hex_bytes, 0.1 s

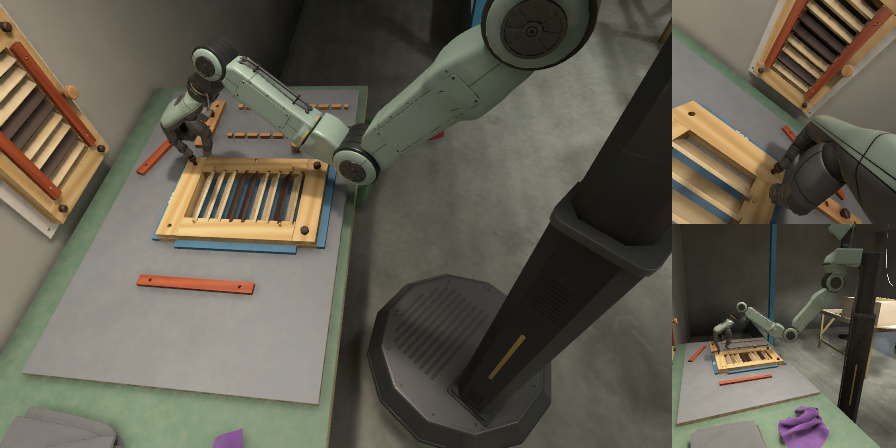R -403 655 713, -1 100 0, -99 -1 12, 14, tips 19 33 149, 20 79 150, 8 52 89, -13 48 80. Base. Camera 746, -8 81 58, 100 10 0

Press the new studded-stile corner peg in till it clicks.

800800800800800800E06800800800800800800800800800800800800800800800
